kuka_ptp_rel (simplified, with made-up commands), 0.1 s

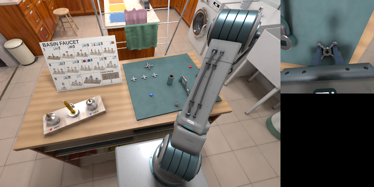R joints 34 38 -16 106 16 38 -80, 407 -360 27, 0 0 -100, 35 -94 0, 29. Torso joints 539. Base. Camera -4 136 681, 58 -11 -80, -19 -98 0

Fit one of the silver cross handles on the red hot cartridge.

PTP_REL {A1 -0.59, A2 -1.27, A3 -0.68, A4 -0.08, A5 -0.34, A6 1.41, A7 0.32}
GRIP(0.1)
